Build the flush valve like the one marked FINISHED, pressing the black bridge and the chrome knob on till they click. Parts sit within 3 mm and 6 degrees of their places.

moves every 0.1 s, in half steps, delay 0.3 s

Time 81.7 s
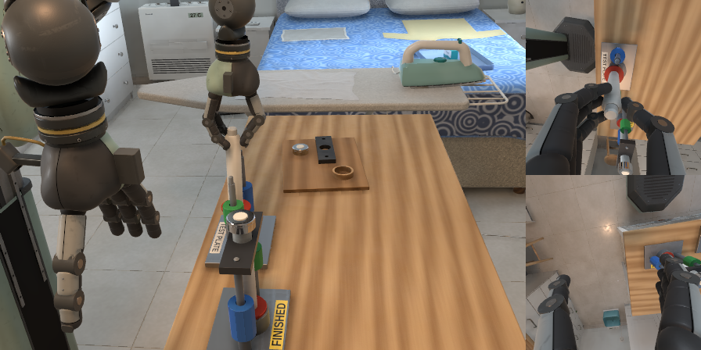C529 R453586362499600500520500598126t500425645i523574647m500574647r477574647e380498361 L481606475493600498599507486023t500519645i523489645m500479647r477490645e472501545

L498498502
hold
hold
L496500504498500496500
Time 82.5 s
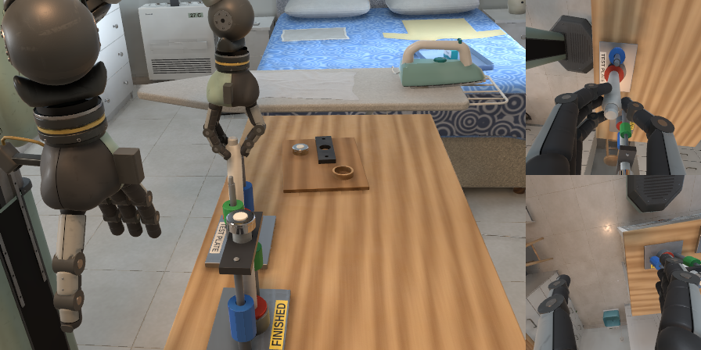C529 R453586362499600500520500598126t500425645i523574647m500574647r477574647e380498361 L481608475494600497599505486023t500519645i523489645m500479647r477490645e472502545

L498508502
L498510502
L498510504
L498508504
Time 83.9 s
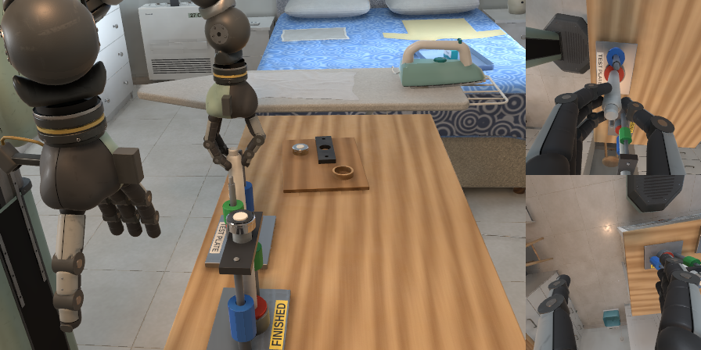C529 R453586362499600500520500598126t500425645i523574647m500574647r477574647e380498361 L481614475497600496599503486022t500519645i523489645m500479647r477490645e474505544

hold
L498500502t500495499m500508498
L498502502t500499500m500501500
Lt500501500m500499500
Li500499500r500499500
Lt500501500i500498500m500499500r500498500
L498496504t500501500i500497500r500497500
L498476504t500505499i500495500m500496499r500495500
L499456506t500509499i500489501m500493499r500488501
L508446523t500510499i500486501m500491499r500485501
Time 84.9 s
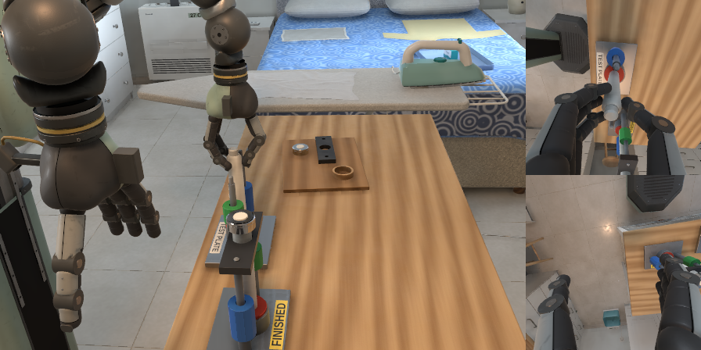C529 R453586362499600500520500598126t500425645i523574647m500574647r477574647e380498361 L481614476497600496599503486026t500520646i523488645m500477648r477489645e474505544

L522448544t500511500i500484502m500490500r500484502
L540470571t500510500i500486501m500490500r500486501
L550498590502500500500m500494500r500490501e491498563
L554518598t500505500m500498500e495508561
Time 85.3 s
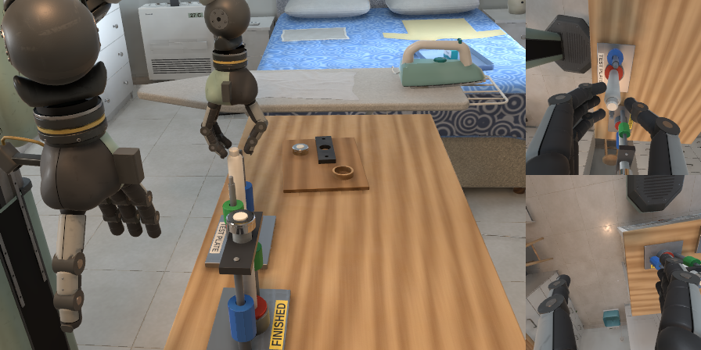C529 R453586362499600500520500598126t500425645i523574647m500574647r477574647e380498361 L482606477497600496599503486038t500527645i523479645m500471647r477479645e471501548

L552526594m500501500e503526564
L545528581e511540559
L535522563500496498500i500499500e512542549
L526516546500482498500e511540537
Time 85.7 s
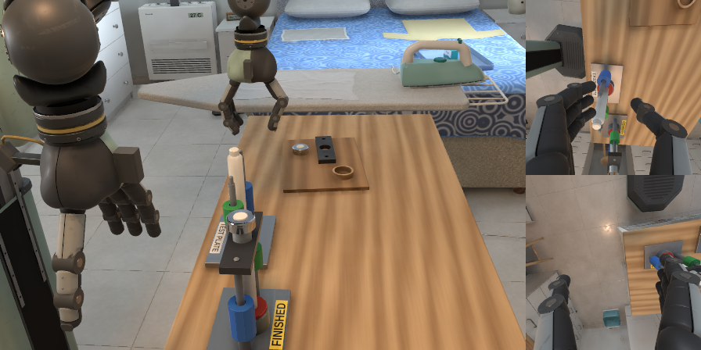C529 R453586362499600500520500598126t500425645i523574647m500574647r477574647e380498361 L493605497497600497599503487055t500536645i523466646m500463647r477465647e469502566

L515510533502470500500e508528523
L512508527502462502500
L512506525502460500500
L512508525502462500500
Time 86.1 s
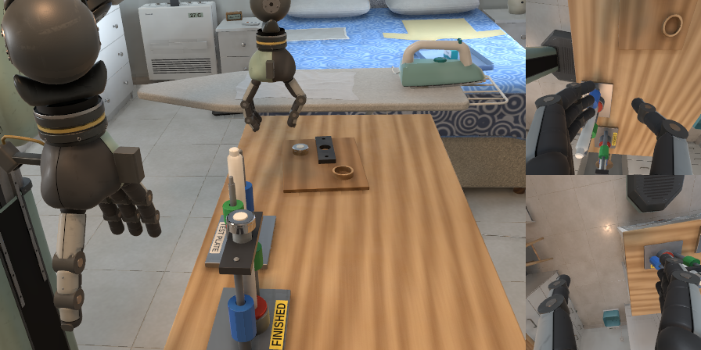C529 R453586362499600500520500598126t500425645i523574647m500574647r477574647e380498361 L500610509497600496600503492055t500537645i523465646m500464647r477465647e471509574

L512508525500462500500
L512508525500464500500
L512508527502464502500
L512508527502462502500
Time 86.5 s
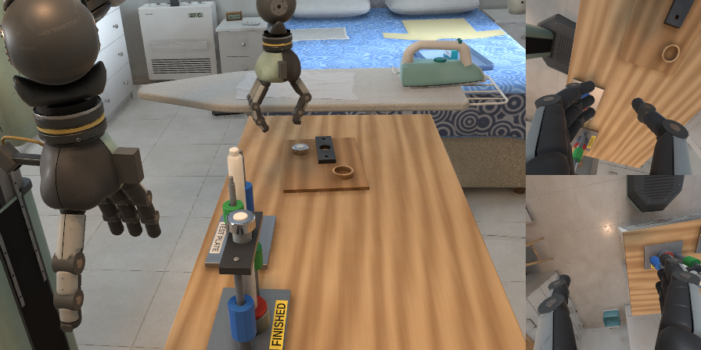C529 R453586362499600500520500598126t500425645i523574647m500574647r477574647e380498361 L503612514498600497598503521055t500537645i523465646m500464647r477465647e471512578

L512508525500462500500e499508508
L512508525500462500500
L512506525502462500500
L512506525502462500500
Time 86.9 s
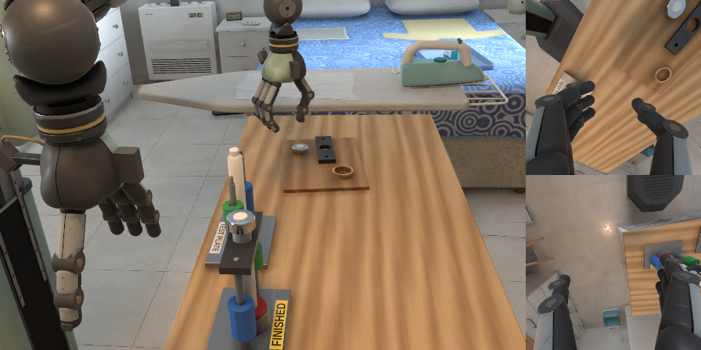C529 R453586362499600500520500598126t500425645i523574647m500574647r477574647e380498361 L506614520497600498588504547055t500537645i523465646m500464647r477465647e471515581

L512508525500464500500
L512510527500462500500
L512508527500462500500
L512506525500462500500
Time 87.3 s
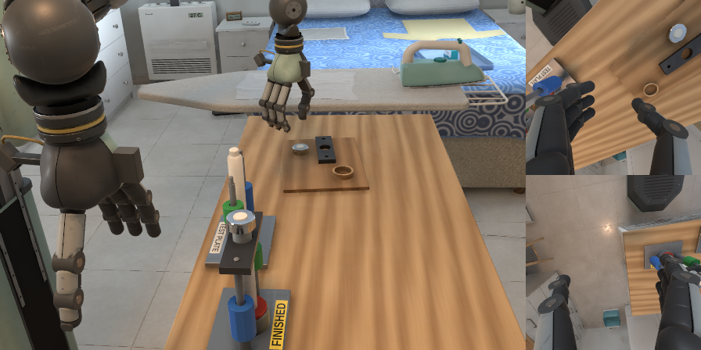C529 R453586362499600500520500598126t500425645i523574647m500574647r477574647e380498361 L509615525498600498571503570055t500537645i523465646m500464647r477465647e471517584

L510508525502462500500
L510510525502462500500e502508502
L512508525500464500500e500506504
L514508525500464500500
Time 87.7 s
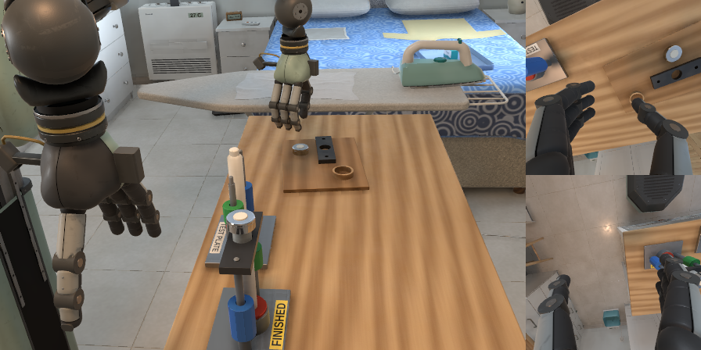C529 R453586362499600500520500598126t500425645i523574647m500574647r477574647e380498361 L512618530498600498548503588055t500537645i523465646m500464647r477465647e470521587

L512510525500462500500
L512510525500462500500
L510510525500462500500
L510510525500462500500
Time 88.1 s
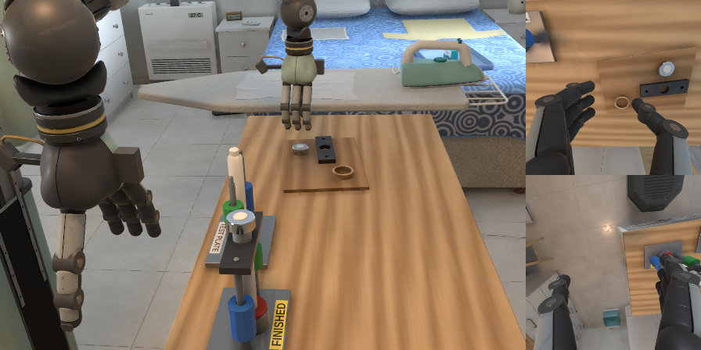C529 R453586362499600500520500598126t500425645i523574647m500574647r477574647e380498361 L515620535499600498522502598055t500537645i523465646m500464647r477465647e470522589

L512508523500464500500
L512510523502462500500
L512512523502462500500
L512512523500462500500e502508500
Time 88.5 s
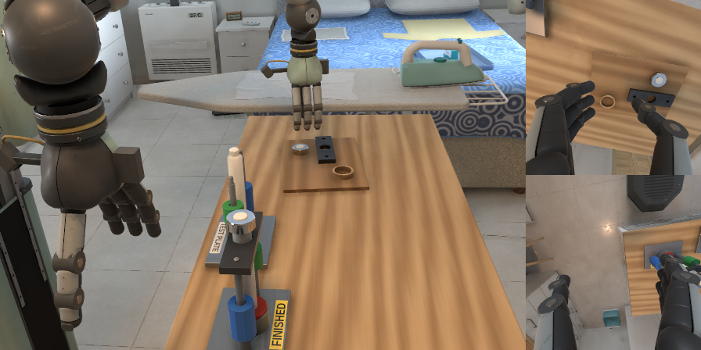C529 R453586362499600500520500598126t500425645i523574647m500574647r477574647e380498361 L519623541499600498489502599055t500537645i523465646m500464647r477465647e469526592

L510510525500462500500
L510510523500464500500
L510514523500462500500
L510514523500462500500
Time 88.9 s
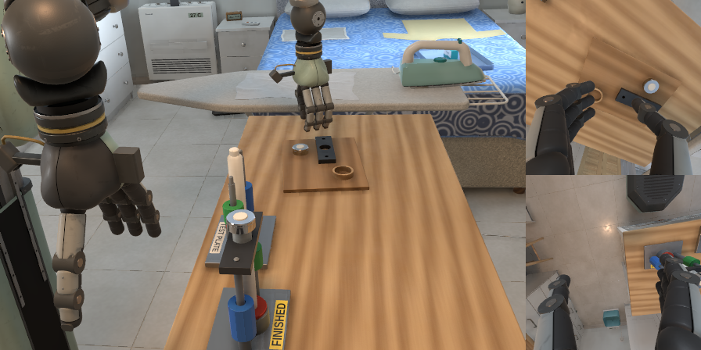C529 R453586362499600500520500598126t500425645i523574647m500574647r477574647e380498361 L522625546499600499461500592055t500537645i523465646m500464647r477465647e469528593

L512514523500464500500
L512514521500462500500
L510514521500462498500
L508516521502462498500
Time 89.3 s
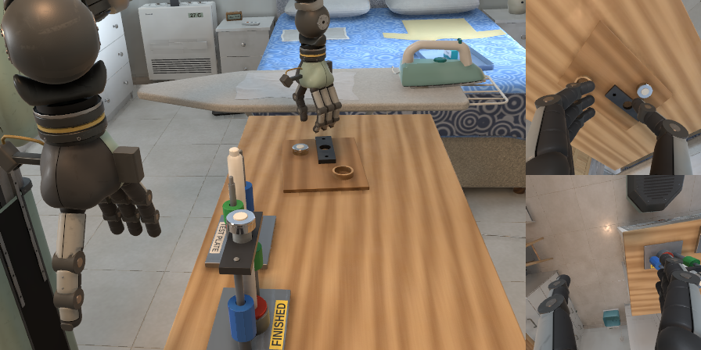C529 R453586362499600500520500598126t500425645i523574647m500574647r477574647e380498361 L524628551499600499439500580055t500537645i523465646m500464647r477465647e469531594

L510518521500462500500e506510496
L510518519500464500500
L510518519500464500500
L507520517500462500500
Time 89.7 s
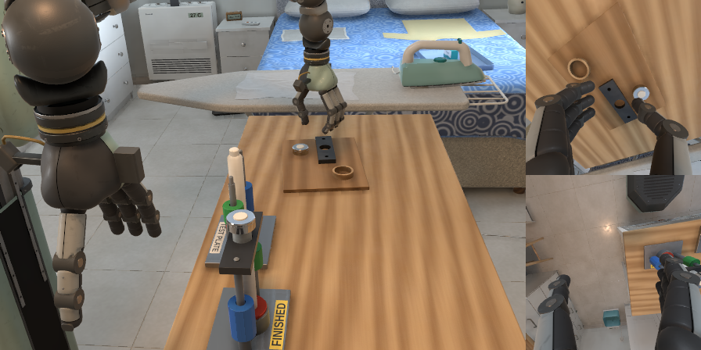C529 R453586362499600500520500598126t500425645i523574647m500574647r477574647e380498361 L527632555500600500419500559055t500537645i523465646m500464647r477465647e470534595

L507520517500462498500
L505520518500462498500
L505522516500464500500
L505530514500470500500
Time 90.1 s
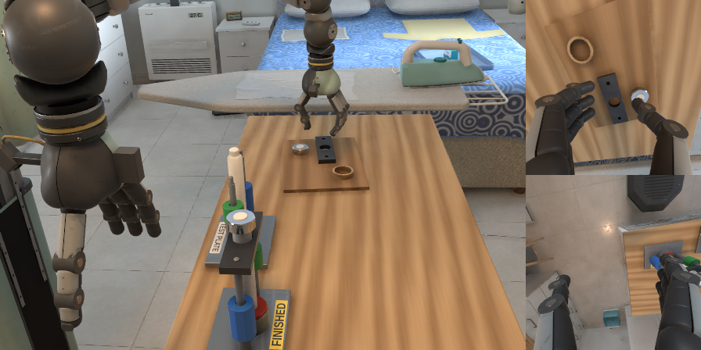C529 R453586362499600500520500598126t500425645i523574647m500574647r477574647e380498361 L529636559499600500406499534055t500537645i523465646m500464647r477465647e470537595

L507536511500478498500
L505538508500488498500
L500534506e509512487
L498520502
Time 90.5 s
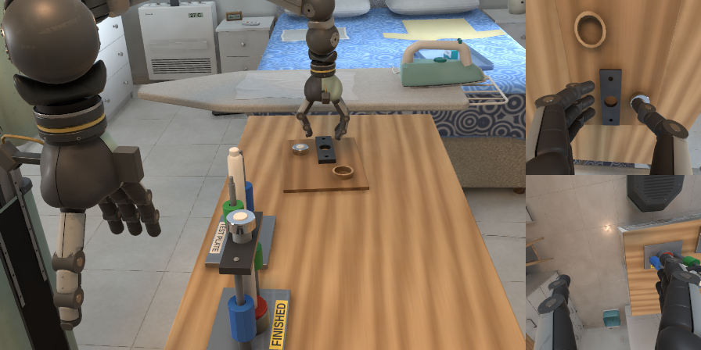C529 R453586362499600500520500598126t500425645i523574647m500574647r477574647e380498361 L531642563500600500400500508055t500537645i523465646m500464647r477465647e471541595

hold
hold
hold
hold
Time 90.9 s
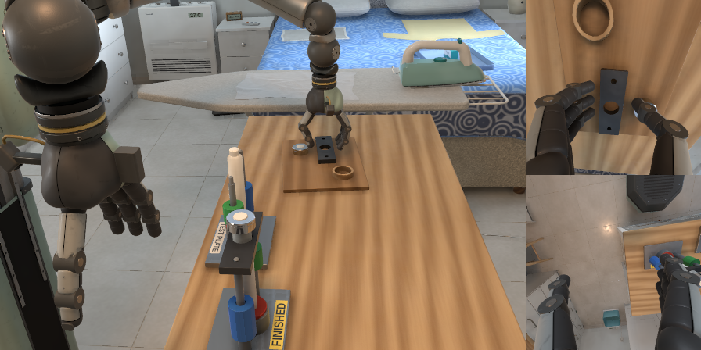C529 R453586362499600500520500598126t500425645i523574647m500574647r477574647e380498361 L532649564500600500400500503055t500537645i523465646m500464647r477465647e472544594

hold
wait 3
L496478500
L498458502
L499456518
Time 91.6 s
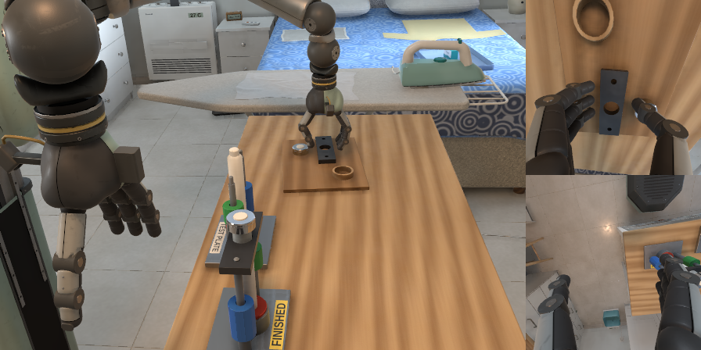C529 R453586362499600500520500598126t500425645i523574647m500574647r477574647e380498361 L532649564500600500400500503055t500537645i523465646m500464647r477465647e472544594

L499470538
L503502558500500502500
L503532566500502502500
L502544550
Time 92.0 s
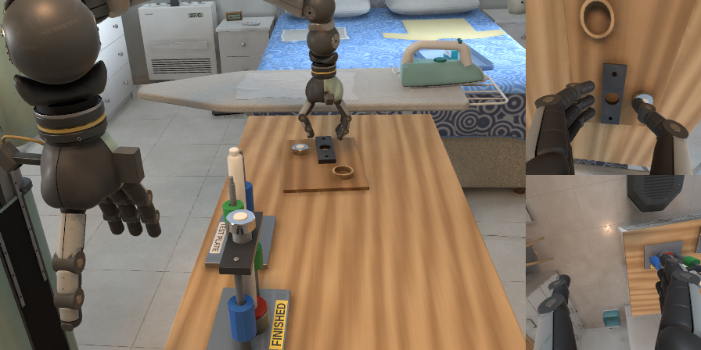C529 R453586362499600500520500598126t500425645i523574647m500574647r477574647e380498361 L532641568501600500400501503055t500537645i523465646m500464647r477465647e469541597

L500538524
L499520506
hold
hold
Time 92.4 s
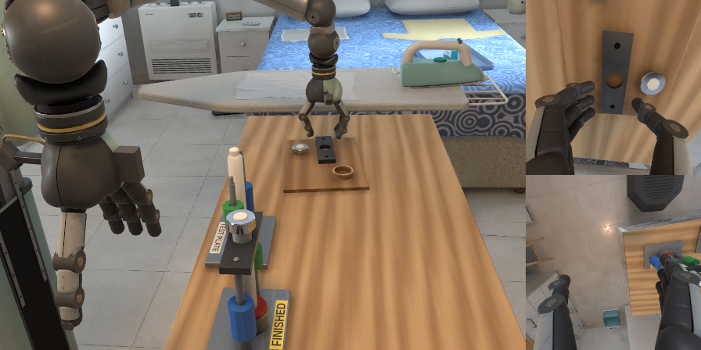C529 R453586362499600500520500598126t500425645i523574647m500574647r477574647e380498361 L533648578500600500400500504055t500537645i523465646m500464647r477465647e469544599

hold
L498476500
L498456498e498476500
L499454482e503472492
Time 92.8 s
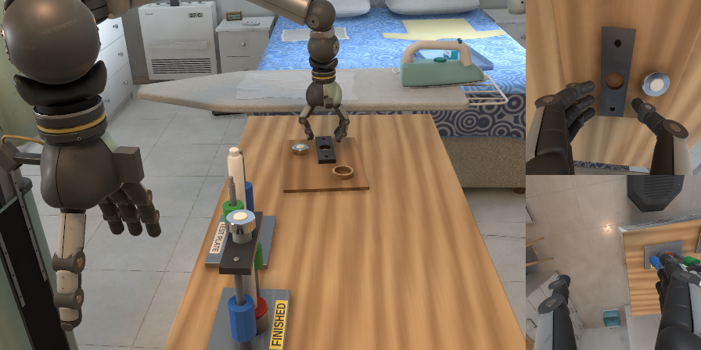C529 R453586362499600500520500598126t500425645i523574647m500574647r477574647e380498361 L532650578500600500400500504055t500537645i523465646m500464647r477465647e469546598

L497470462
L495498440
L496526432
L496540452
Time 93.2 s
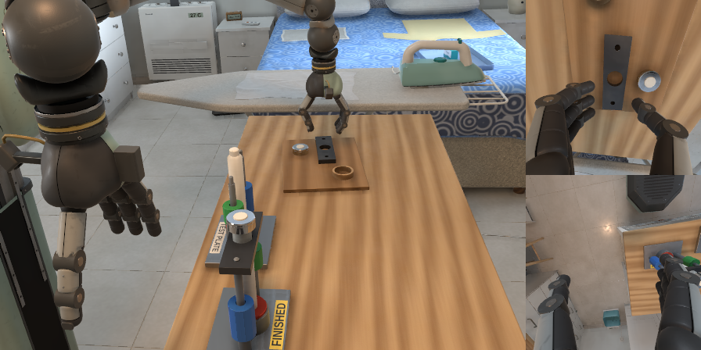C529 R453586362499600500520500598126t500425645i523574647m500574647r477574647e380498361 L533642575500600500400500504055t500537645i523465646m500464647r477465647e468542599

L498536478
L498520494
hold
hold
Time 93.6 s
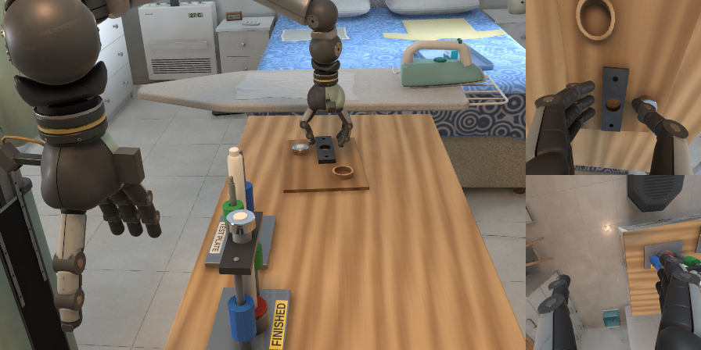C529 R453586362499600500520500598126t500425645i523574647m500574647r477574647e380498361 L532648564500600501400500504055t500537645i523465646m500464647r477465647e472544594

hold
L499512508
L497524514
L497528512
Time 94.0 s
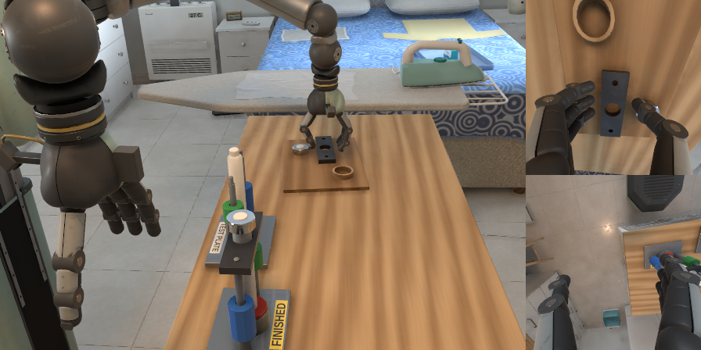C529 R453586362499600500520500598126t500425645i523574647m500574647r477574647e380498361 L532650563500600500400500504055t500537645i523465646m500464647r477465647e472545593

L499522506498498498500
L498512500
L496502500500500500500
hold
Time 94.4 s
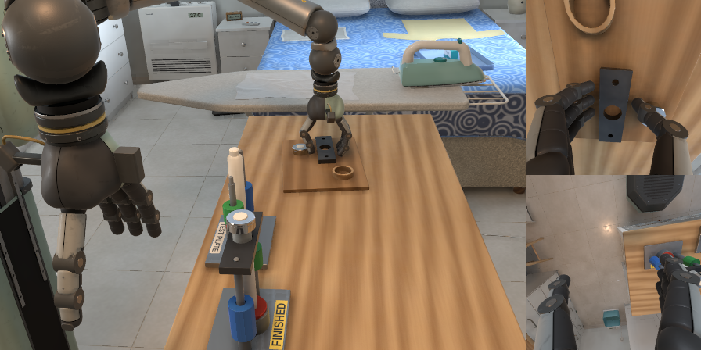C529 R453586362499600500520500598126t500425645i523574647m500574647r477574647e380498361 L532655565500600500400500504055t500537645i523465646m500464647r477465647e472547593

hold
Lt500498500i500502500m500502500r500502500
Lt500495500i500505500m500506500r500505500
Lt500491500i500508500m500509500r500509500
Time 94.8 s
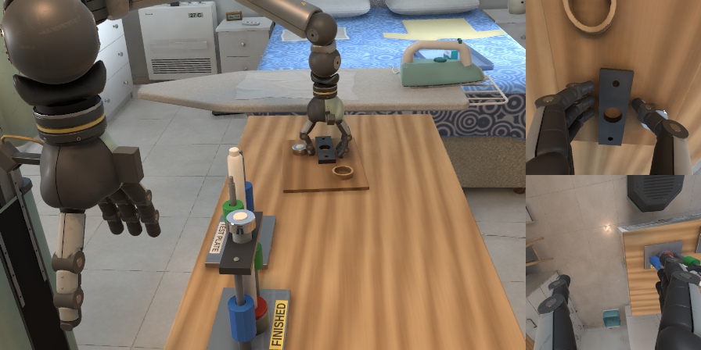C529 R453586362499600500520500598126t500425645i523574647m500574647r477574647e380498361 L532655565500600500400500503055t500537645i523465646m500464647r477465647e472548593

Lt500488500i500511500m500511500r500512500
Lt500488500i500511500m500512500r500512500
Lt500495499i500502500m500503499r500502499
Lt500485495i500505498m500506498r500506498
Lt500475491i500509497m500510496r500510496
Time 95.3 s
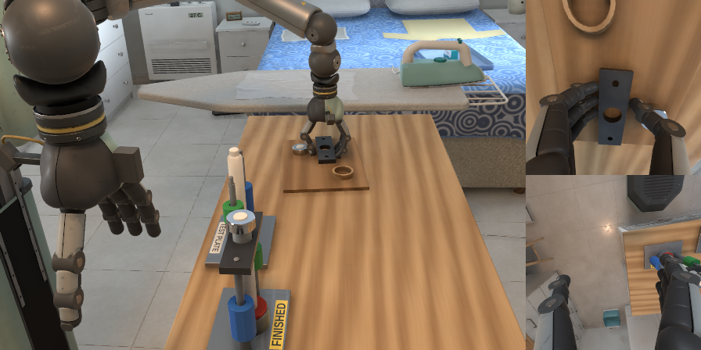C529 R453586362499600500520500598126t500425645i523574647m500574647r477574647e380498361 L532655565500600500400500503043t500532645i523471646m500471647r477471647e472548593

Lt500474490i500512496m500512496r500512496
Lt500474490i500514496m500514496r500514496
Lt500474491
hold
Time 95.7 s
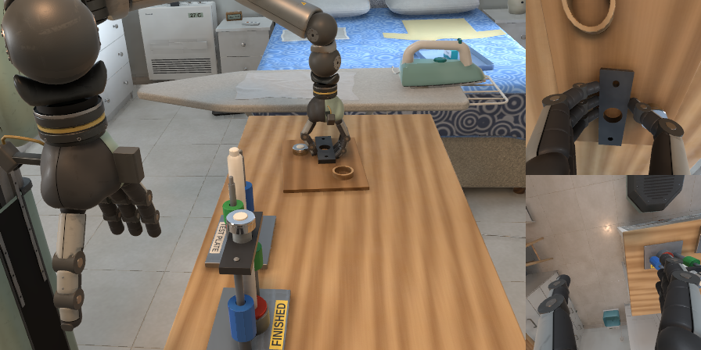C529 R453586362499600500520500598126t500425645i523574647m500574647r477574647e380498361 L532655565500600500400500503039t500529645i523473646m500473647r477473646e473548593

Lt500475491
L498496500
L498478500
L498458498
L493442493500504498500e494466504
L487436487500510500500
L485444483500522500500
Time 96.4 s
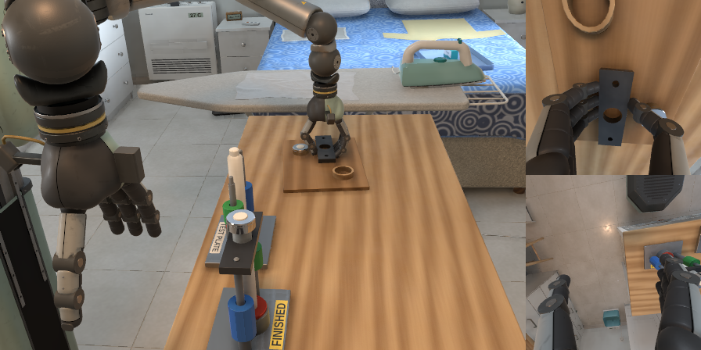C529 R453586362499600500520500598126t500425645i523574647m500574647r477574647e380498361 L532653565500600500400500503038t500529644i523473646m500473646r477473646e472546594

L486456481502532500500
L486462479502536500500
L484462477500538502500
L482464475500538502500
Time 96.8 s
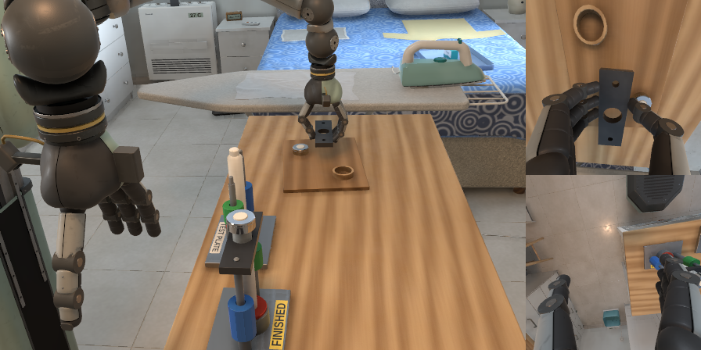C529 R453586362500600500520500598126t500425645i523574647m500574647r477574647e380498361 L530642563501600499401501512038t500529644i523473646m500473646r477473646e470540596

L482466473500538500500
L482468473500536500500
L480470474500536500500
L480470472500538500500e503478490
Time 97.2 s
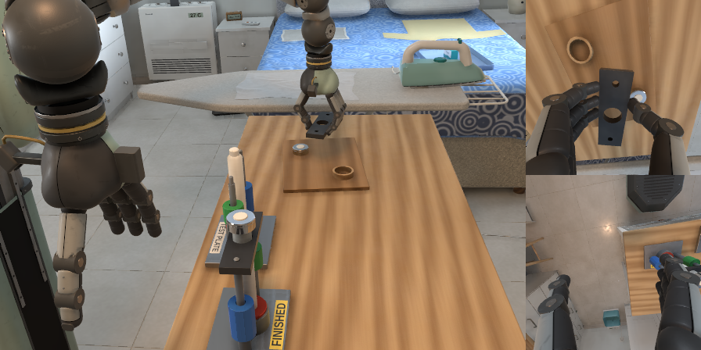C529 R453586362499600500520500598126t500425645i523574647m500574647r477574647e380498361 L527634558500600500408500539038t500529644i523473646m500473646r477473646e469536596

L479470470500538500500e503474488
L479470470500536500500
L477474470502536502500
L479474470500538500500
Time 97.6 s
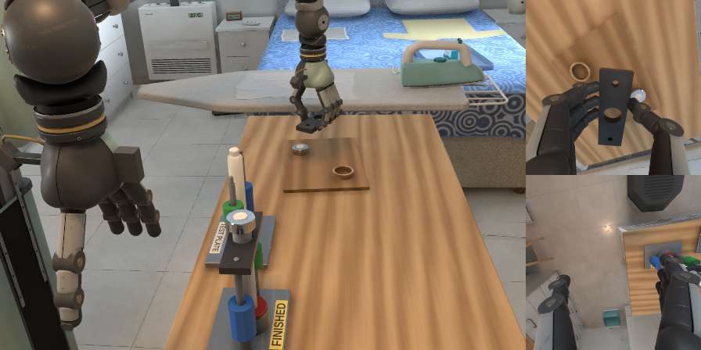C529 R453586362499600500520500598126t500425645i523574647m500574647r477574647e380498361 L524628552500600500423500563038t500529644i523473646m500473646r477473646e469532595

L479476470500538500500
L477476470500536500500
L477476468500536500500
L477476468500536500500
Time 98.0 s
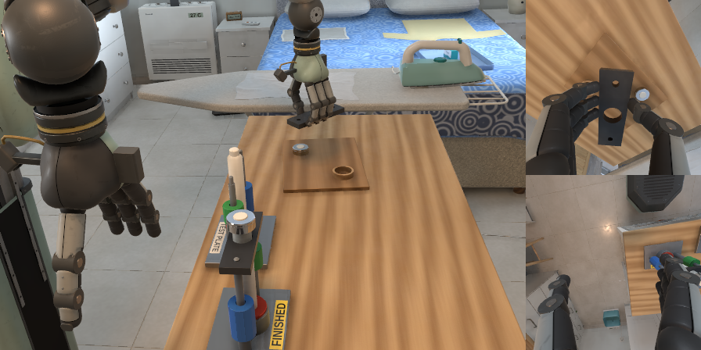C529 R453586362499600500520500598126t500425645i523574647m500574647r477574647e380498361 L520622544500600500443500583038t500529644i523473646m500473646r477473646e469527593

L477476468500536500500
L477478466500538500500e504478480
L477478466500538502500
L477478466500538502500
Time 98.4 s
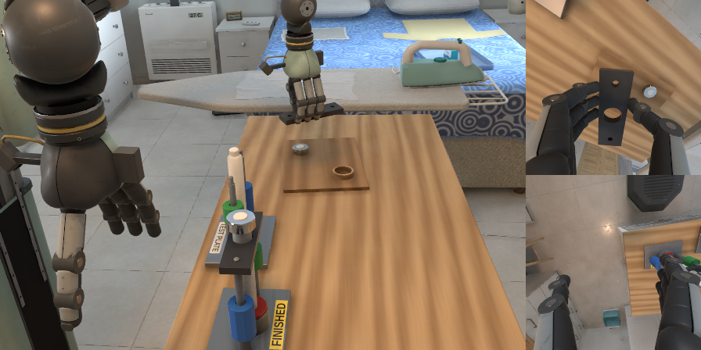C529 R453586362499600500520500598126t500425645i523574647m500574647r477574647e380498361 L515617537500600500468500595038t500529644i523473646m500473646r477473646e469524591

L477480468500536500500e502472476
L477478468500536500500e498462472
L477476468500538500500e498466472
L475478468500538500500
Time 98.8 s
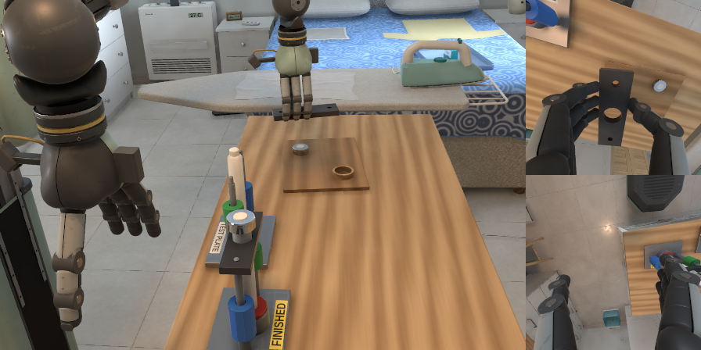C529 R453586362499600500520500598126t500425645i523574647m500574647r477574647e380498361 L511612530499600500496500600038t500529644i523473646m500473646r477473646e470520587

L477478468500536500500
L477480468500536500500
L477480468500538500500
L477478468500538500500
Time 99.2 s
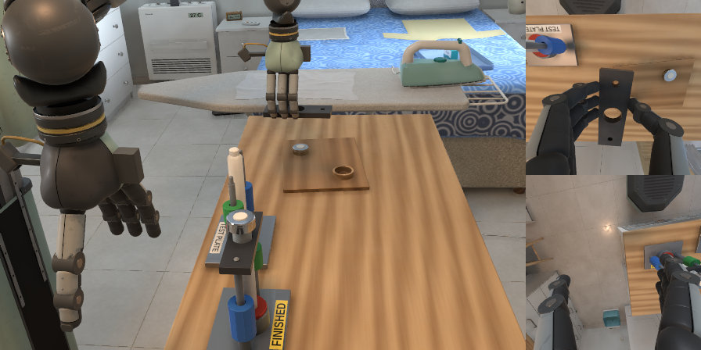C529 R453586362499600500520500598126t500425645i523574647m500574647r477574647e380498361 L506608522499600501524500597038t500529644i523473646m500473646r477473646e469513582

L477478468500536500500
L475478468500536500500
L475480468498538500500e498478472
L477480468498538502500
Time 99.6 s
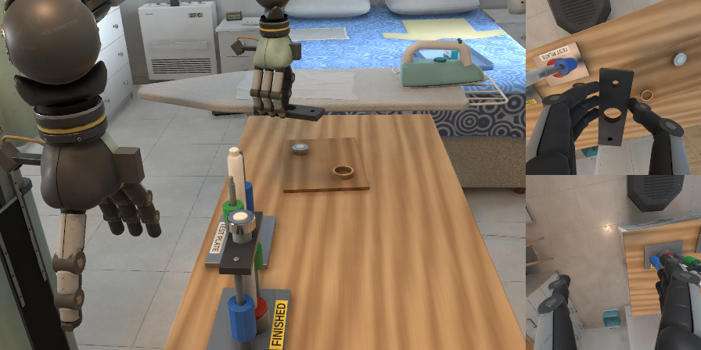C529 R453586362499600500520500598126t500425645i523574647m500574647r477574647e380498361 L502603515499600501551500586038t500529644i523473646m500473646r477473646e470509578

L477480468500538502500
L477480466500536500500
L475482466500536500500
L475484468500536500500
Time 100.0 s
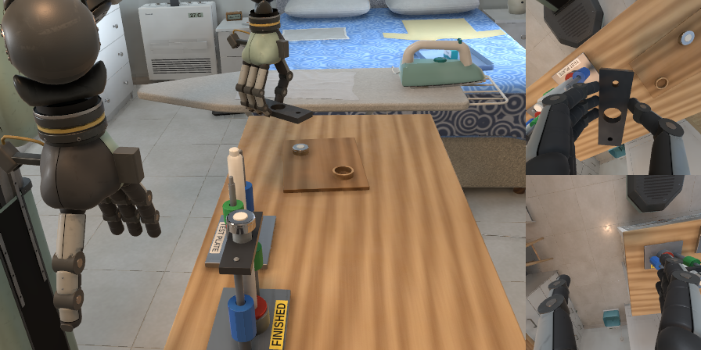C529 R453586362499600500520500598126t500425645i523574647m500574647r477574647e380498361 L497599507499600501573500569038t500529644i523473646m500473646r477473646e469505573

L475484466498538500500
L477486466498538500500
L475488466500538500500
L475490466500536500500
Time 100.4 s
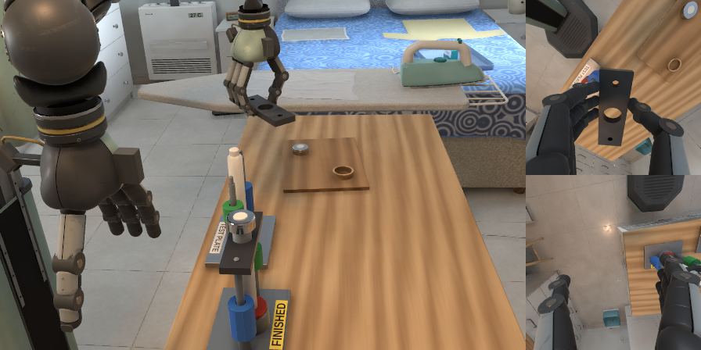C529 R453586362499600500520500598126t500425645i523574647m500574647r477574647e380498361 L493596499499600501589501546038t500529644i523473646m500473646r477473646e469501566

L475492466500536500500e495486464
L475498466500538500500e497488462
L475506466498536500500e501496464
L477520468498530502500e509508467
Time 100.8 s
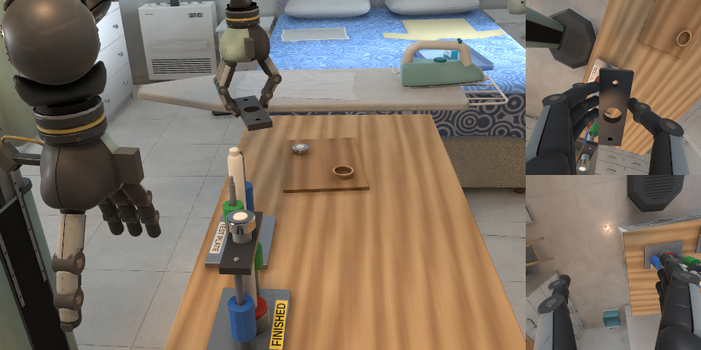C529 R453586362499600500520500598126t500425645i523574647m500574647r477574647e380498361 L488593491499600501598501519038t500529644i523473646m500473646r477473646e468499560

L482534473498522500500e520522470
L489538485498512500500e522528478
L494536497e517524485
L496522502500500500500e509516491
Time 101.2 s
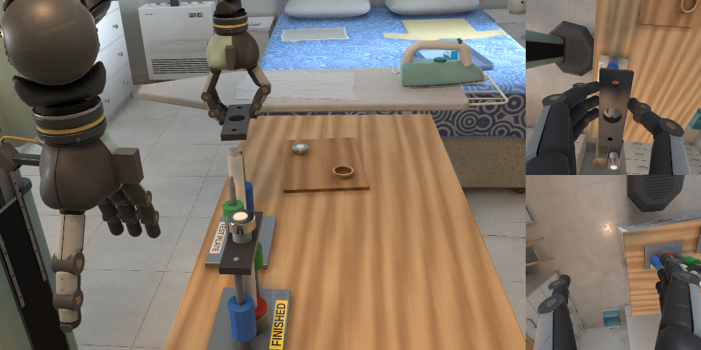C529 R453586362500600500520500598126t500425645i523574647m500574647r477574647e380498361 L483595483498600501600502493038t500529644i523473646m500473646r477473646e468498553

hold
hold
hold
hold
